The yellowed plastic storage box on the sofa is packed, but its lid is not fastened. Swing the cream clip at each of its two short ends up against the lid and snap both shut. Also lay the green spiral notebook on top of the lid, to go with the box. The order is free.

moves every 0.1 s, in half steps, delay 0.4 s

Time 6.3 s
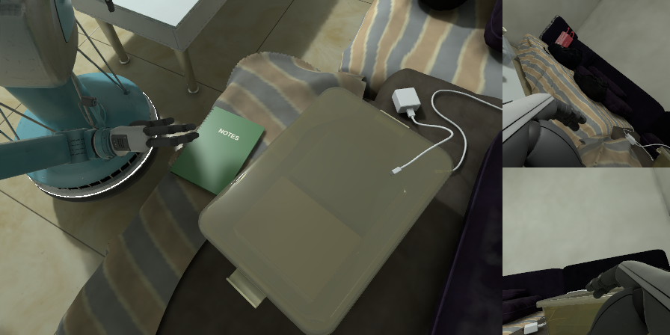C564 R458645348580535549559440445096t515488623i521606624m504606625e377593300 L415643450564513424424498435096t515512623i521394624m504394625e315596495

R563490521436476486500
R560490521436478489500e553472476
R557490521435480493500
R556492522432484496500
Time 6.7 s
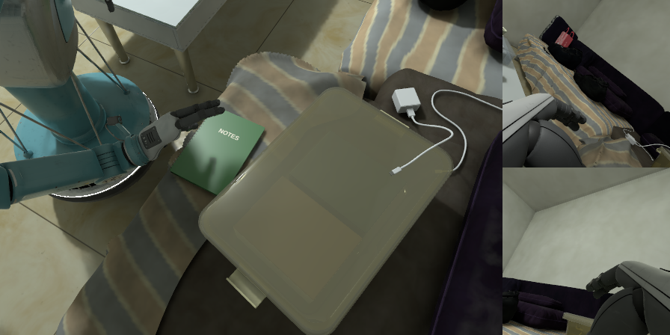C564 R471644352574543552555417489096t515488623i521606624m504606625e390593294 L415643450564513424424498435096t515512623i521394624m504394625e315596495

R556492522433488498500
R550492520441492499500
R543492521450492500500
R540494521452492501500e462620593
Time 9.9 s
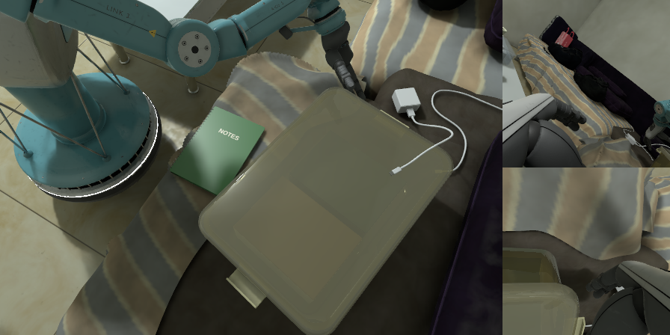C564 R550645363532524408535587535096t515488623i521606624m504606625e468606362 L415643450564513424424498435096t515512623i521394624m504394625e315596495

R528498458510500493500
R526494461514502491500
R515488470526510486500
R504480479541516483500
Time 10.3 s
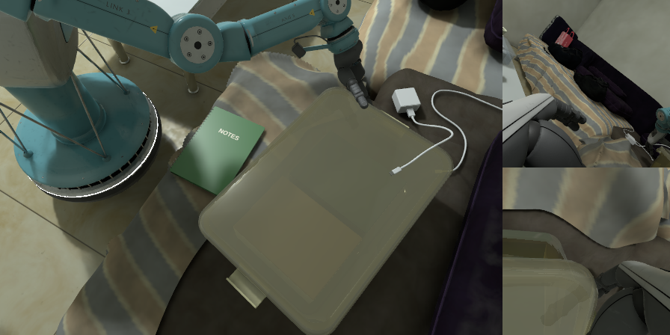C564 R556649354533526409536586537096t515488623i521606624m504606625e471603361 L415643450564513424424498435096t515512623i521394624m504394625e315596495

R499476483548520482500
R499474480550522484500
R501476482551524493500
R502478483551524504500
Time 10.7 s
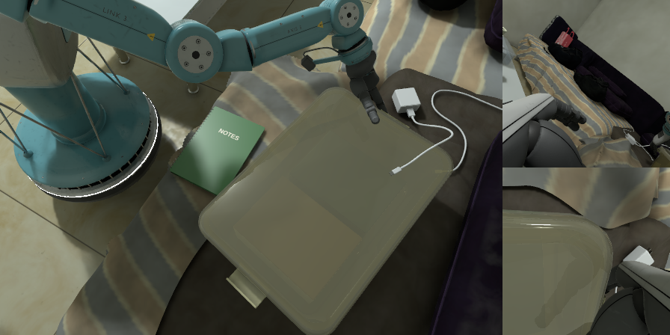C564 R560647347531537412544576548096t515488623i521606624m504607625e472602356 L415643450564513424424498435096t515512623i521394624m504394625e315596495

R504480484551524510500
R504482481553522511500
R502486480554518510500
R501488479553514506500
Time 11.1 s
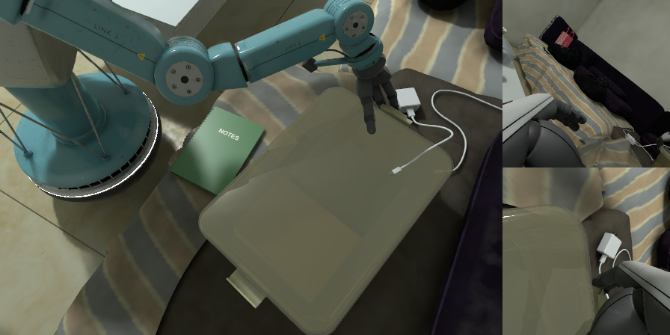C564 R560643344521565427559551563096t515488623i521606624m504607625e469604347 L415643450564513424424498435096t515512623i521394624m504394625e315596495

R495498482545510499500
R491510489534506493500i499496501
R489520495524502487500
R487522496517500485500i500495502
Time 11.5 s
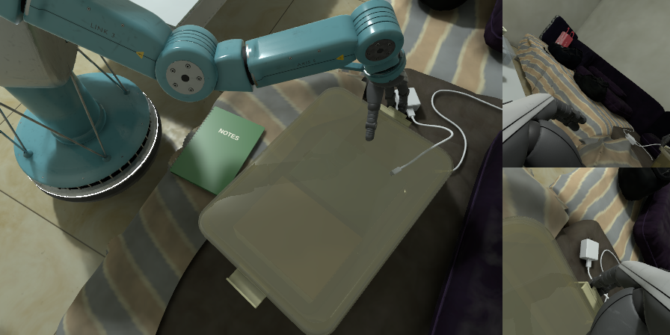C564 R560641342507589455565530570096t515488623i522608623m504607625e473598344 L415643450564513424424498435096t515512623i521394624m504394625e315596495

R489516498510500490500i500495502
hold
Ri500494502
Rt505501501i501494502
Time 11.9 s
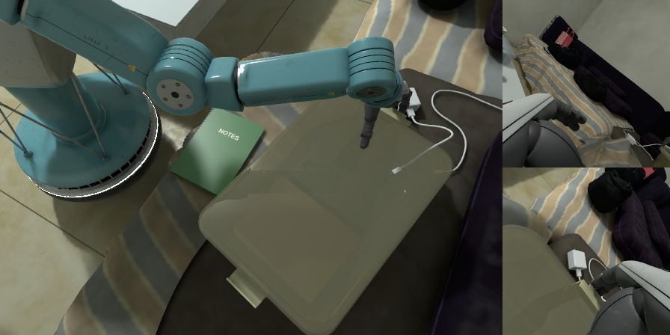C564 R559643341512597478569508572096t514487623i521608623m504607625e470600340 L415643450564513424424498435096t515512623i521394624m504394625e315596495

Rt504504502i501496502
R491520495503498500500t503509502i501498501
R487524493506498497500t503512502
R484528493505498494500t503510502
R484534493507498496500t504511502
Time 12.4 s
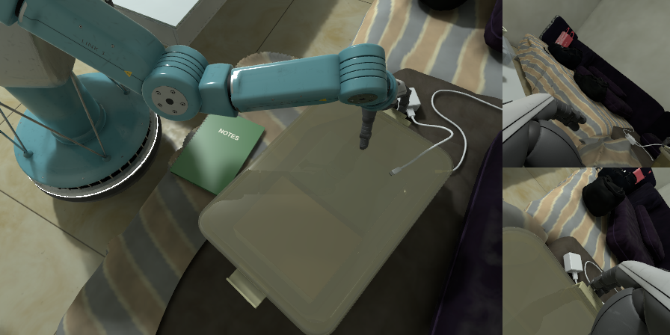C564 R558642341514597480570505571096t512487622i520608623m504607625e467603339 L415644450564513424424498435096t515512623i521394624m504394625e315596495

R487536493t505510502
R488536492t506510502
R487536490
hold
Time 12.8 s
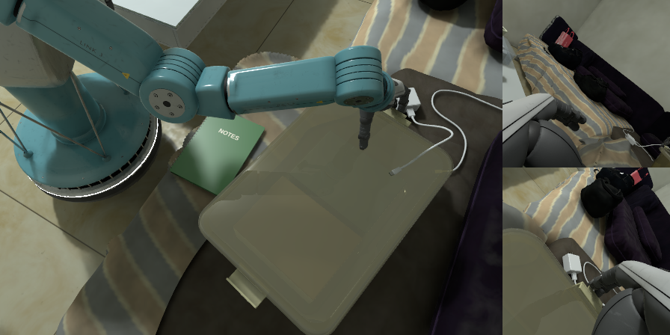C564 R558642341516597481570503572096t511488622i521610623m504608625e466605338 L415643450564513424424498435096t515512623i521394624m504394625e315596495

R488538492
hold
Rt506506502i500491503m500493501
Rt506512503i500488505m500491502
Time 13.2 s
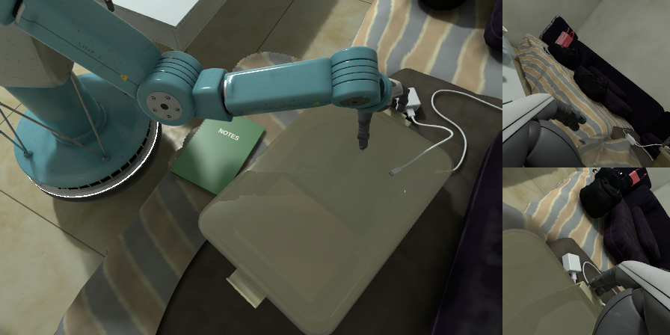C564 R557642341517597481570502571096t509492623i521612622m504612624e465606338 L415644450564513424424498435096t515512623i521394624m504394625e315596495

Rt506519503i500483506m501488502
Rt506524503i500482506m501487502
Rt506525503i500481506
R488540492t507529503i500479506m501486502
R488544492503496500500t507525503i500482506m500489502
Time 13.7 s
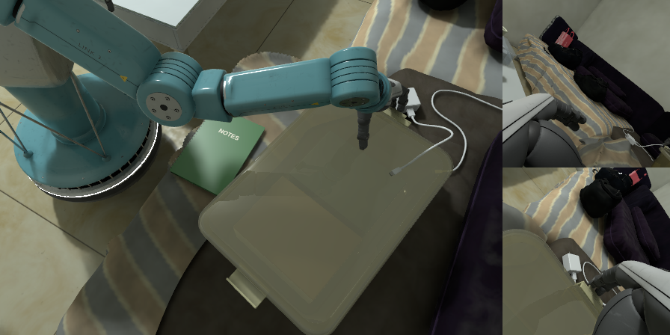C564 R557642341517597481570502571096t509492623i521612622m503612624e465606338 L415643450564513424424498435096t515512623i521394624m504394625e315596495

R488546492501496501500
R486548492502498504500
R487550490502498504500t508520502i501484505
R486550489t508512502i501488504m501493501
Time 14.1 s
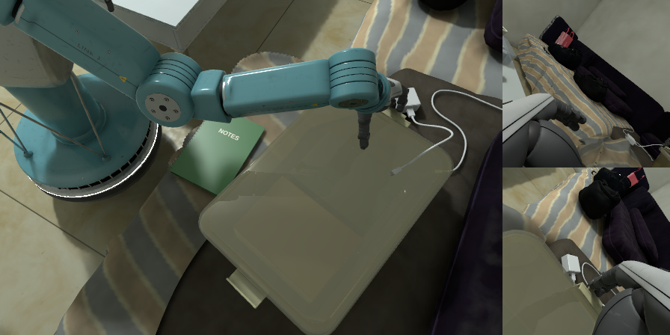C564 R557641341517597482570501571096t508494623i520609623m504609625e465606338 L415643450564513424424498435096t515512623i521394624m504394625e315596495

Rt508510502i501489504
R484550488
hold
Rt509510502
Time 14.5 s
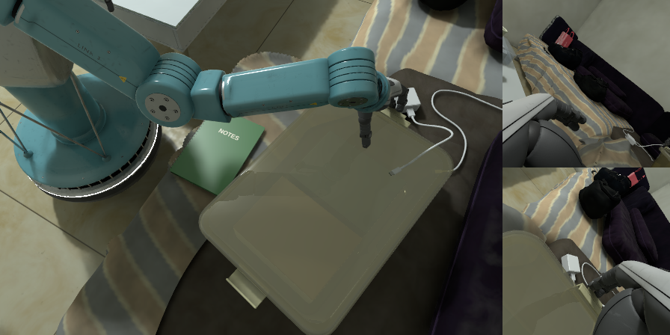C564 R557641341518597481570501571094t506499624i520608623m503608625e464606338 L414643450564513424424498435096t515512623i521394624m504394625e315596495

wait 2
R493546496502496507500i501488504
R499540501499496510500t509505502i501490504m501493501
R502530507497496509500t508497501i501494503m500496501
R503514508495498509500t508491499i501497501m500499500
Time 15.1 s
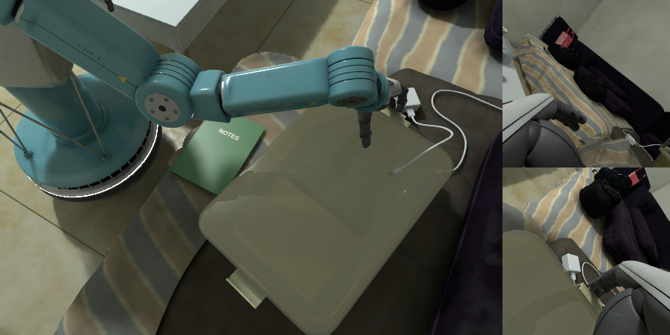C564 R556641341518596481570501571094t506500624i520609623m504609625e464607338 L414643450564513424424498435096t515512623i521394624m504394625e315596495

R502494507t509492499m500501500
R500476506t508492499
R500476503i501500500
Rt501499500
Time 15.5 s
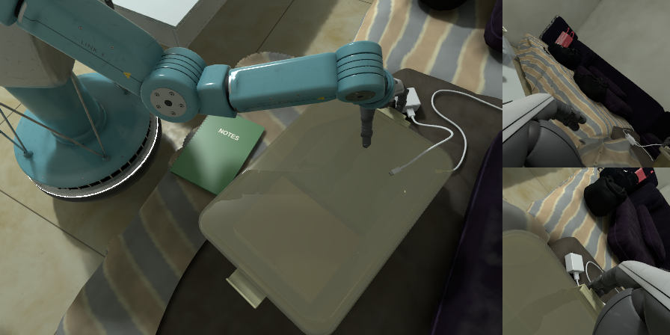C564 R557642342513597478569507572096t507495624i520607624m504605626e467604339 L415643450564513424424498435096t515512623i521394624m504394625e315596495

R501502501t499501500
hold
hold
hold
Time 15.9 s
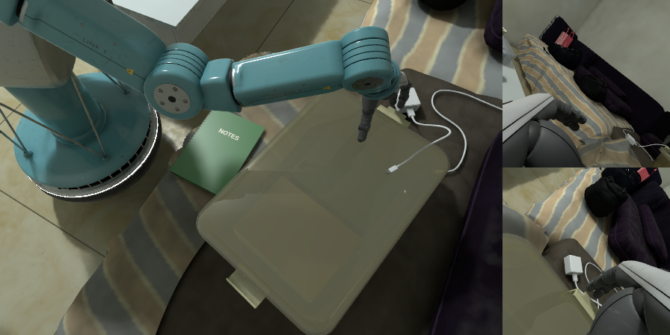C564 R558638343512597477569508572096t517486623i521605624m504606625e468602339 L415643450564513424424498435096t515512623i521394624m504394625e315596495

hold
hold
R500504500
hold
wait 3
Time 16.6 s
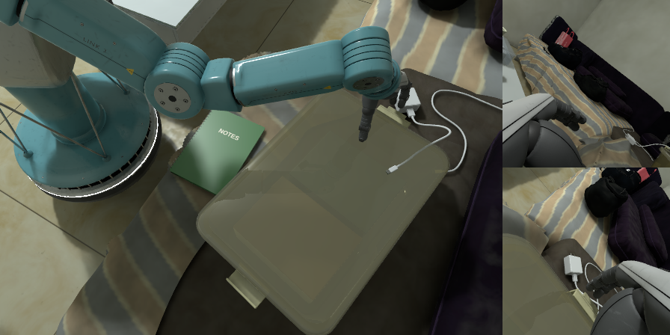C564 R558639343512597477569508572096t515487623i521606624m504606625e468602339 L415643450564513424424498435096t515512623i521394624m504394625e315596495

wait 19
R490480493511512502500
R480460486524526506500
R470448477534540507500
R461450471540548510500
R452454466541552514500
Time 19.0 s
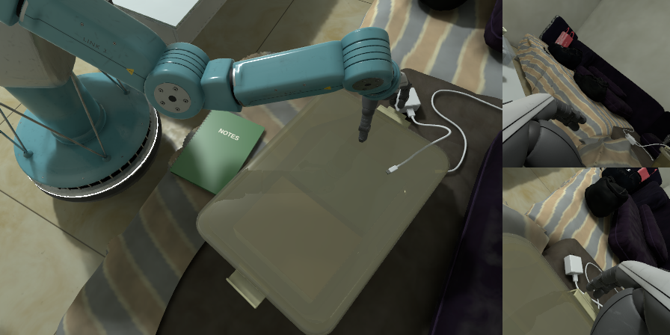C564 R558639343512597477569508572096t515487623i521606624m504606625e468602339 L415643450564513424424498435096t515512623i521394624m504394625e315596495

R449458463543552516500e477522495
R448464462542554517500e479522499
R446470461540554519500e477522501
R442472459539554517500e477524501
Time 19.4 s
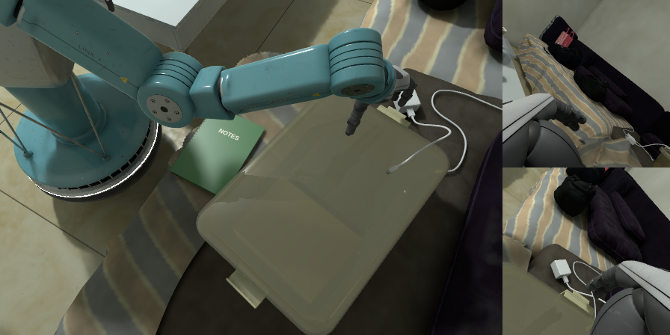C564 R551629339504600498585498552096t515487623i521606624m504606625e465605336 L415643450564513424424498435096t515512623i521394624m504394625e315596495

R439474459539554517500e477524504
R439480459539554517500e479522508
R439482459539554517500e479520508
R438486461536556517500e466522493
